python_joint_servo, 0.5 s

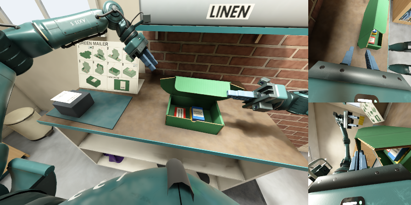R joints 89 72 -101 98 5 63 -41, 443 -200 185, 4 100 1, 47 -1 -88, 3. L joints 110 38 -95 78 -47 71 -56, 538 92 232, 5 -64 -76, -99 4 -10, 36. Torso joints 291. Base. Head 10 42. Camera 112 14 406, 73 13 -67, 17 -99 0
right.servo_j([1.560, 1.264, -1.758, 1.715, 0.084, 1.093, -0.712])
right.gripper.move(0.003)
left.servo_j([1.919, 0.664, -1.659, 1.368, -0.829, 1.246, -0.970])
left.gripper.move(0.036)
torso.move(0.291)
base.move(0.000, 0.000, 0.000)
head.move(0.173, 0.733)

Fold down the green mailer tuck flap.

right.servo_j([1.375, 1.171, -1.597, 1.570, 0.036, 1.138, -1.690])
left.servo_j([1.919, 0.664, -1.659, 1.369, -0.829, 1.246, -0.970])
